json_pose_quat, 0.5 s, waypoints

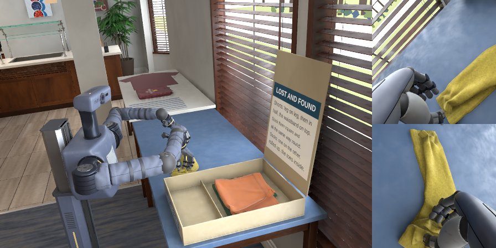R 426 223 33, -23 -30 -93, 57 73 -38, 28, tips 15 25 124, 21 69 125, 4 68 125, -12 67 122, -28 70 109. L 429 444 79, -1 0 -100, -100 -6 1, 30, tips 15 -25 124, 21 -69 125, 4 -70 125, -12 -70 122, -28 -72 109. Base. Camera 525 -1356 938, -3 93 -38, 100 0 -9
{"right": {"position": [0.426, 0.223, 0.033], "rotation": [0.061, -0.318, -0.928, 0.183], "gripper": 0.028, "thumb": [0.015, 0.025, 0.124], "index": [0.021, 0.069, 0.125], "middle": [0.004, 0.068, 0.125], "ring": [-0.012, 0.067, 0.122], "little": [-0.028, 0.070, 0.109]}, "left": {"position": [0.429, 0.444, 0.079], "rotation": [0.004, 0.728, -0.686, -0.006], "gripper": 0.030, "thumb": [0.015, -0.025, 0.124], "index": [0.021, -0.069, 0.125], "middle": [0.004, -0.070, 0.125], "ring": [-0.012, -0.070, 0.122], "little": [-0.028, -0.072, 0.109]}, "base": [0.000, 0.000, 0.000]}

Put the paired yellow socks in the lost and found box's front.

{"right": {"position": [0.430, 0.227, 0.047], "rotation": [0.055, -0.317, -0.933, 0.163], "gripper": 0.026, "thumb": [0.015, 0.026, 0.124], "index": [0.021, 0.067, 0.125], "ring": [-0.012, 0.068, 0.122]}, "left": {"position": [0.427, 0.437, 0.092], "rotation": [0.007, 0.646, -0.763, -0.012], "gripper": 0.029, "index": [0.021, -0.070, 0.125], "middle": [0.004, -0.069, 0.125]}}
